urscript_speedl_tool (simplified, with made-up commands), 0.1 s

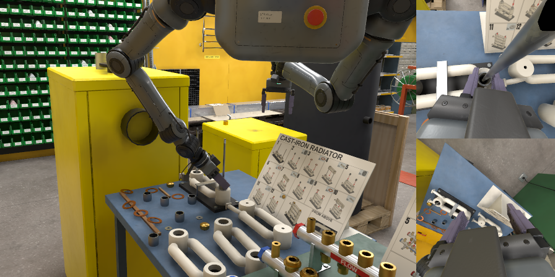R 280 260 1448, 0 100 0, 98 0 -18, 94. L 72 516 1294, 65 74 19, 27 1 -96, 32. Base. Camera 608, 1 26 97, 100 -3 0

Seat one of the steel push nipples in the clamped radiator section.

right: speedl(in_tool([0.000, 0.000, 0.000, 0.00, 0.00, 0.00]), a=5)
right: rq_move(0)
left: speedl(in_tool([0.000, 0.000, 0.000, 0.00, 0.00, 0.00]), a=5)
left: rq_move(133)
set_base([0.000, 0.000, 0.00])
